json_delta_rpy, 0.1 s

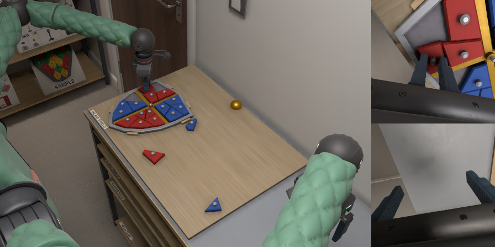R 622 -582 272, 0 0 -100, 0 100 0, 110. L 702 289 48, 0 0 -100, -64 -77 0, 20. Base. Camera 82 -834 1084, 42 58 -70, 81 -59 -1

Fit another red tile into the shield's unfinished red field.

{}
